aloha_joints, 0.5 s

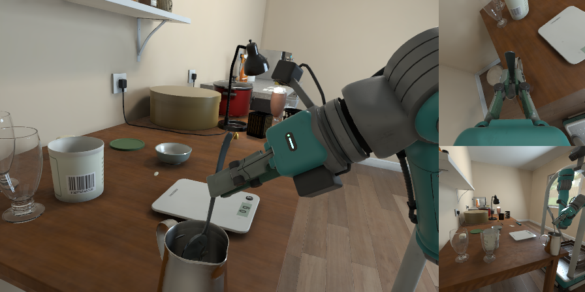R joints -53 13 123 -43 -100 63, 750 337 197, 78 -8 -62, -37 -86 -35, 9. Camera 657 636 351, 31 -90 -32, -93 -36 9
[-0.927, 0.231, 2.148, -0.752, -1.742, 1.105, 0.10]

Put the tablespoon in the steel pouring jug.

[-0.913, 0.265, 1.988, -0.764, -1.754, 1.123, 0.00]
